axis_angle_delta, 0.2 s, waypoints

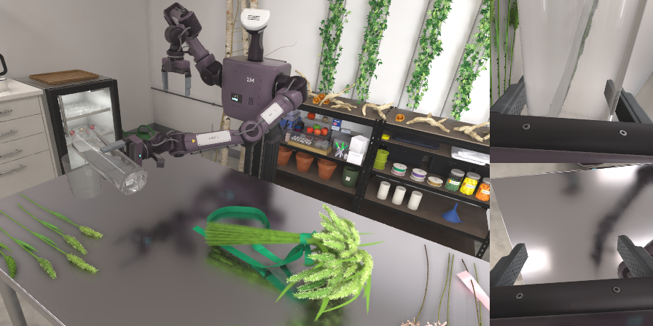R 393 -172 324, 0 0 -100, 0 100 0, 110. L 831 -61 187, 100 -9 -2, 4 18 98, 90. Camera 1364 739 658, -78 -45 -45, -53 85 8

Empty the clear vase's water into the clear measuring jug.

right position: -0.1 0.0 0.0
left position: -0.1 0.0 0.6; rotation: 0.97 -0.25 0.00 1.8; gripper: 8.0
